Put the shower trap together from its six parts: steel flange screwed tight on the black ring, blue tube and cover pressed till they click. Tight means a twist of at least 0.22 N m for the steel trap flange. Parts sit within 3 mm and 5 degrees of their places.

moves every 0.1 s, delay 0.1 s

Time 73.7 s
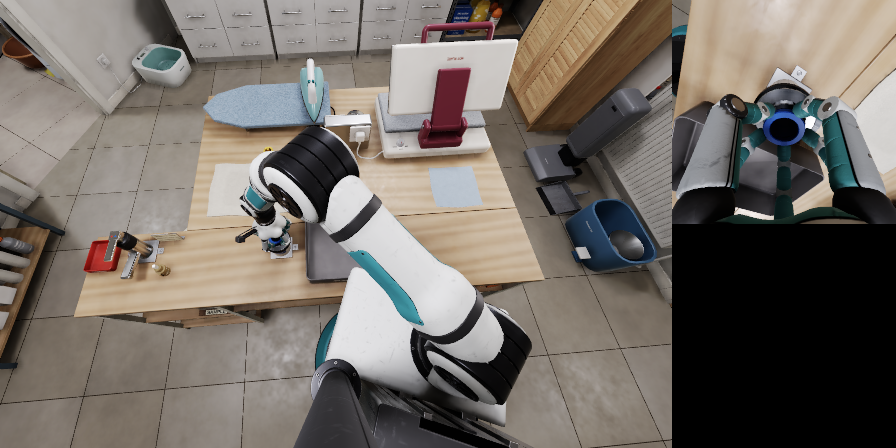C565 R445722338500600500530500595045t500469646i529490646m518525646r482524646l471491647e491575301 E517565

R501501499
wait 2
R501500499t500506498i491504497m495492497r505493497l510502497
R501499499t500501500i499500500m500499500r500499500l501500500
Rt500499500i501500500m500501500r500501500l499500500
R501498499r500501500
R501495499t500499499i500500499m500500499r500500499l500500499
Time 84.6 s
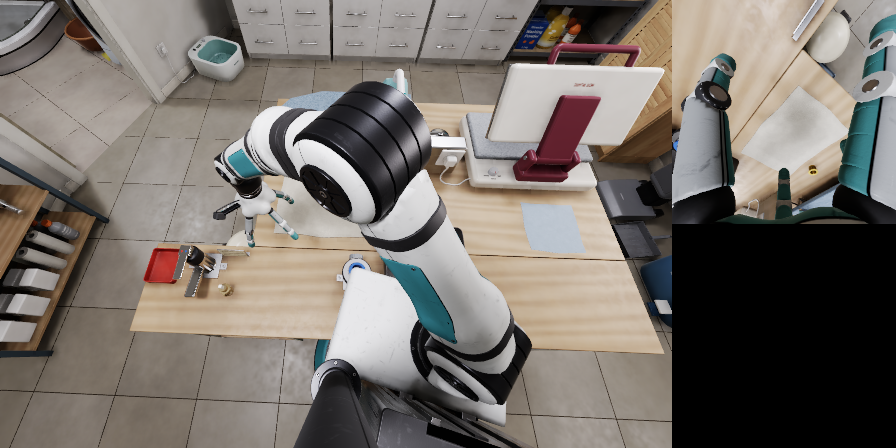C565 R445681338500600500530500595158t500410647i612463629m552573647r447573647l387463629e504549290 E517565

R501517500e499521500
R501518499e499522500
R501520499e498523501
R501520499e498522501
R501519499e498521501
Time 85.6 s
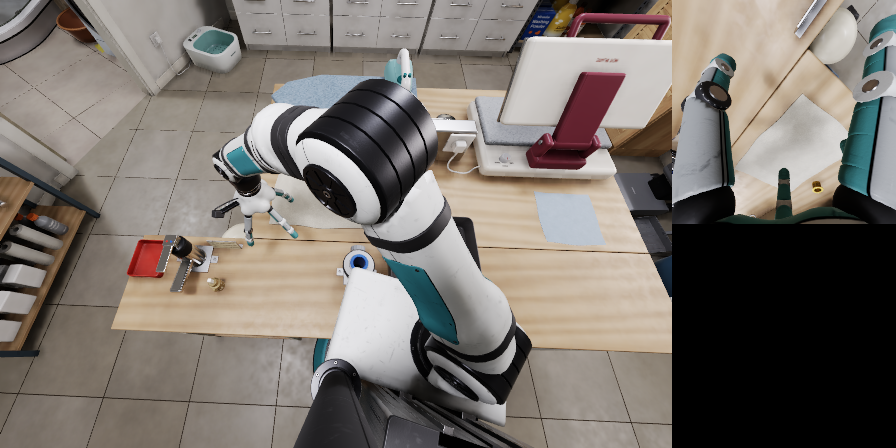C565 R445679338500600500530500595158t500410647i612463629m552573647r447573647l387463629e505549289 E517565

hold
hold
R505501507t500503500m499498500r501498500
R511501515t500506500m497495500r503495500
R517502524t500509500m495493500r505493500
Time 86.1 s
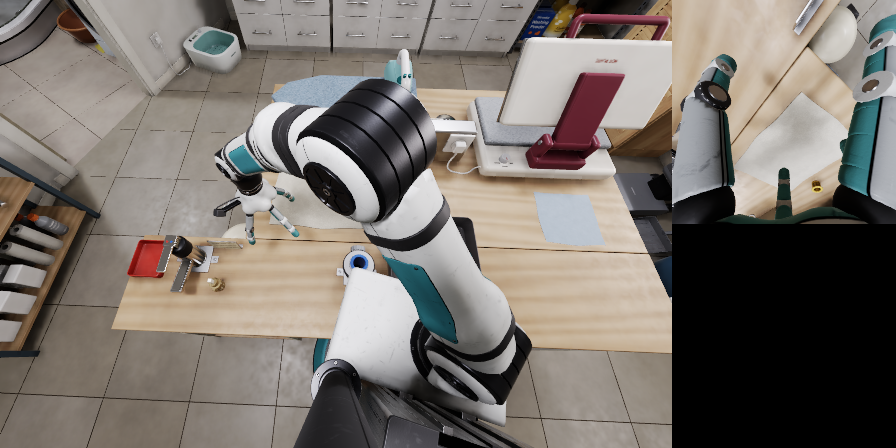C565 R446680341500600500530500595158t500412647i612463629m552571647r448572647l387463629e505550290 E517565

R522503531t500510500m494492500r506492500
R525503535t500509499m494492499r506492499
R526503537t500507499m494492499r506492499
R527504538t500506500m494492500r506492500
R527504538t500506500m494491500r506492500
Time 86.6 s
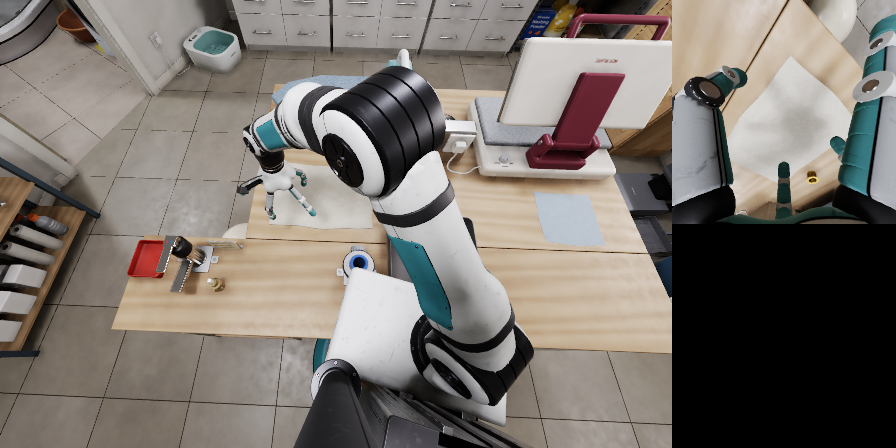C565 R458681359500600500530500595130t500426646i612463629m543558646r457559646l387463629e509553298 E517565

R527503538t500507500m493491500r507491500
R527503538t500507500m493491500r507491500
R527504538t500508500m493491500r507491500
R527503538t500508500m493490500r507490500
R526503538t500508500m493490500r507490500
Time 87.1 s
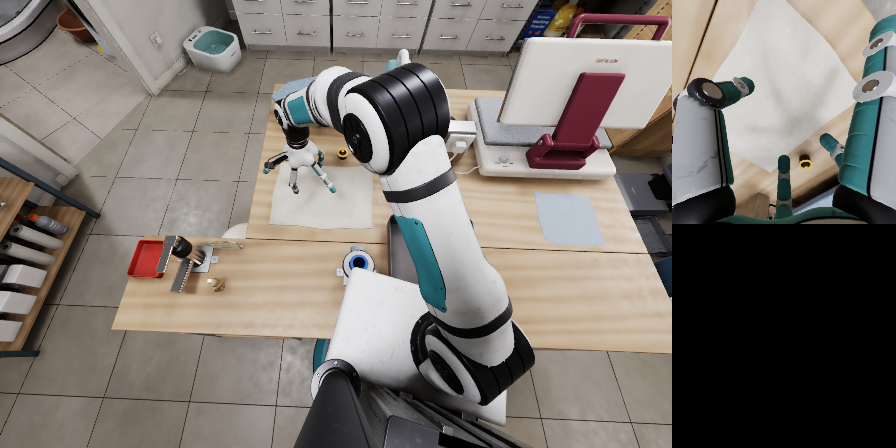C565 R472684381500600500530501595102t500436647i612463629m533546647r467546647l387463629e515559309 E517565

R526503537t500508500m493490498r507490499
R527503537t500508500m493490494r507490495
R527503538t500509500m493491491r507490491
R527504538t500510500m494491489r506491489
R527504538t500511496m494492491r506492490
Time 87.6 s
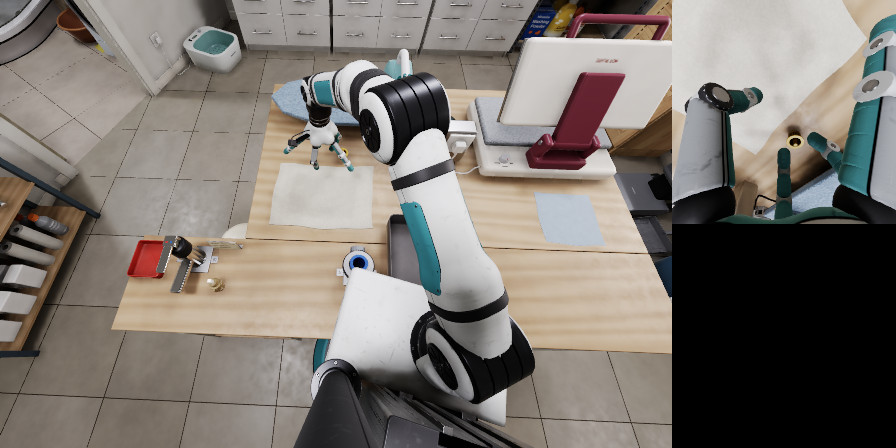C565 R486686402500600500530501595068t500449647i612463629m522530640r478530640l387463629e521570320 E517565

R526503537t500512493m494492495r506492495
R525504536t500511490m494491498r506492498
R521511529t500510489m494492499r506492499
R516517521t500510493m497496500r504495500
R508517511t500509497m497496500r503495500
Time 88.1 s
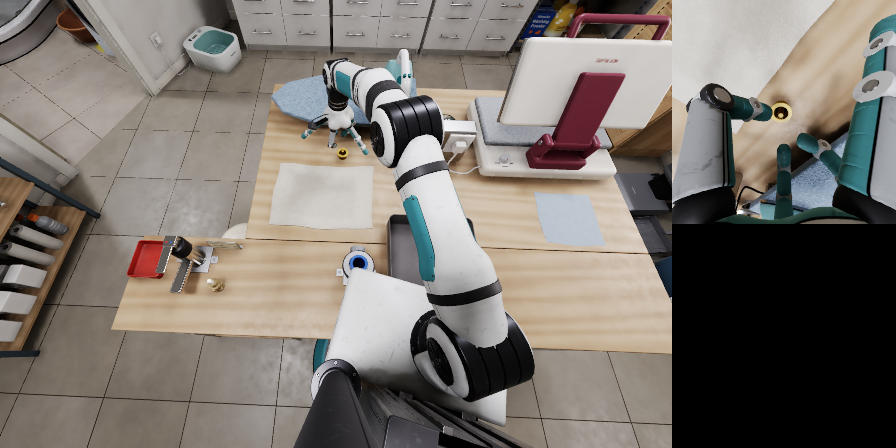C565 R499691421500600499530501595036t500467635i612463629m513518633r486519633l387463629e526586330 E517565

R504514503t500508499m498497500r502497500
R501507499t500506500
R500501499t500505499
R500499499t500506500
Rt500502498m498498498r502498498l501500501
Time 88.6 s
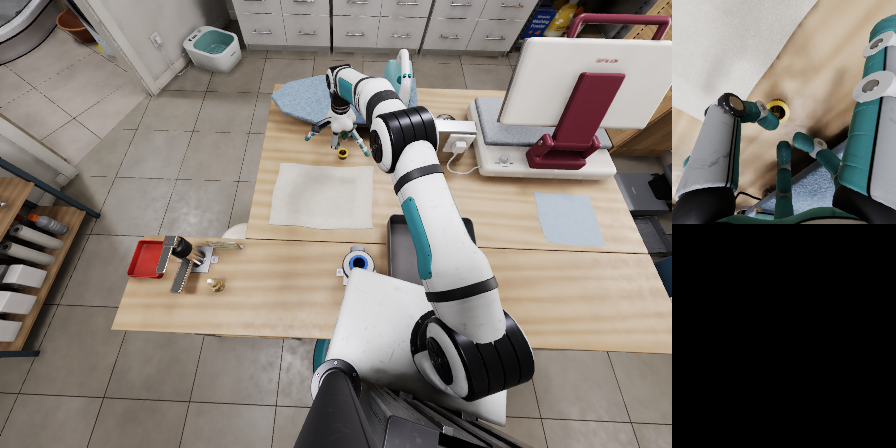C565 R500696423500600500530500595023t500478633i612463629m511515633r489515633l387463629e527594333 E517565

Rt500506496i497501503m496494496r505494496l504501504
Rt500501500i500500499m500499500r501500500l501500500
Rt500504499i499500501m499498499r502498499l501500501
Rt500499502i501500499m502503502r498503502l498500498
Ri503499497l496499496
Rl497499497
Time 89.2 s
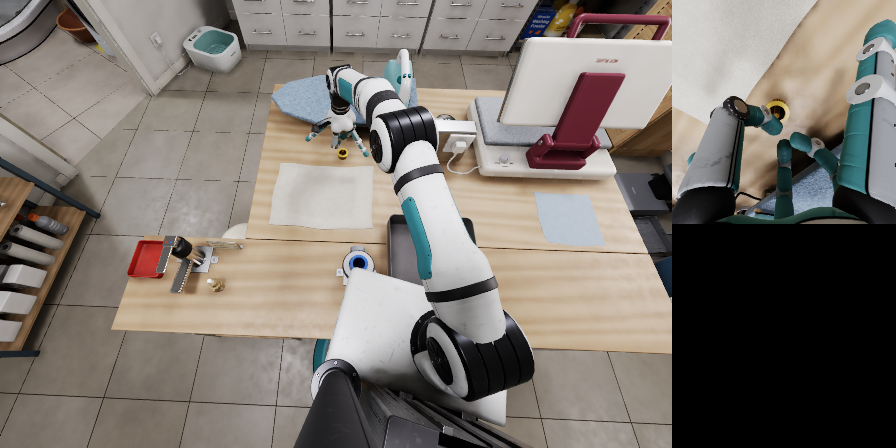C565 R500697423500600500530500595015t500484631i610464632m509512631r491513631l390464632e527594332 E517565

Rl497499497
R500498498
hold
hold
hold
R506505497
